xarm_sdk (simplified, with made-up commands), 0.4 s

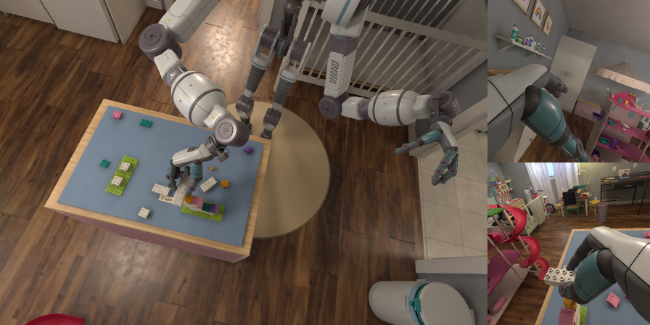R 867 -15 211, 63 13 -76, 20 -98 0, 13, tips 23 36 153, 23 83 155, 9 55 79. L 470 638 322, 79 -43 -43, -60 -69 -41, 119, tips 21 13 152, 30 -130 154, 6 -130 154. Base. Camera 1041 196 1022, -40 -8 -91, -43 90 11
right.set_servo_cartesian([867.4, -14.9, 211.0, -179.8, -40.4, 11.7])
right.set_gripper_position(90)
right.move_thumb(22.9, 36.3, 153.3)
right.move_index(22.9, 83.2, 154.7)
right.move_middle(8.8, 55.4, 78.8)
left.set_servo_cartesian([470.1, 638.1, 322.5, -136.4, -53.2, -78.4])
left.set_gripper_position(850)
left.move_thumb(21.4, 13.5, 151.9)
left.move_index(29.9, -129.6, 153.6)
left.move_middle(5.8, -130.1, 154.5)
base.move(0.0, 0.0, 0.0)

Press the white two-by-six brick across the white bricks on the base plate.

right.set_servo_cartesian([872.0, -122.8, 209.1, -179.8, -40.5, 10.3])
right.set_gripper_position(0)
right.move_thumb(24.3, 46.9, 150.9)
right.move_index(24.8, 72.3, 152.1)
right.move_middle(8.8, 55.4, 78.7)
left.set_servo_cartesian([470.1, 638.2, 322.5, -136.4, -53.2, -78.3])
base.move(0.0, -0.2, 0.0)
